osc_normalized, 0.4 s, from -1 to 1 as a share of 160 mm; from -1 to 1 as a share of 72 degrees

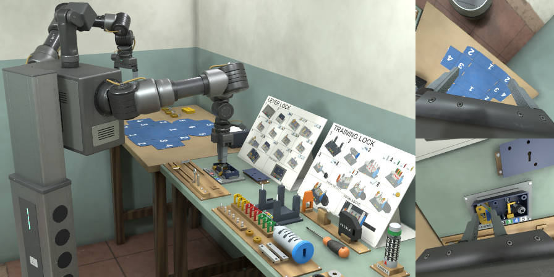R 539 -297 857, 0 0 -100, -44 -90 0, 27. L 561 293 1089, 0 0 -100, 0 100 0, 110. Base. Camera -1047 -1542 1609, 73 61 -31, 64 -77 0

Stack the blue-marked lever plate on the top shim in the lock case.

[-0.005, 0.005, -0.047, 0.000, 0.000, -0.007, 0.67, 0.000, 0.000, 0.000, 0.000, 0.000, 0.000, -1.00, 0.000, 0.000, 0.000]
